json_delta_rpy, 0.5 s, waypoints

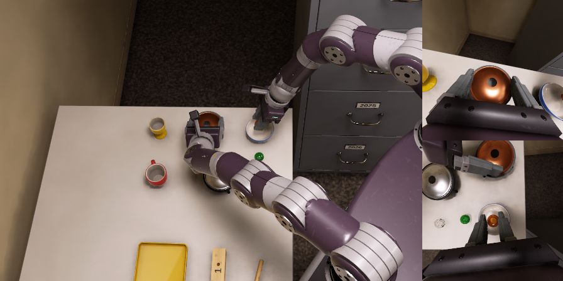R 523 -122 73, 29 25 -92, 65 -76 0, 26. L 660 -42 48, 47 -68 -57, -82 -57 0, 80. Camera 50 537 1484, 34 -33 -88, -80 -60 -9

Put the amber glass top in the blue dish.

{"right": {"position": {"x": 1.6, "y": 2.3, "z": -15.8}, "grip": 0.00}, "left": {"position": {"x": -1.5, "y": 0.2, "z": -3.3}, "rotation": {"roll": 0.3, "pitch": 0.3, "yaw": 0.0}, "grip": 0.85}}
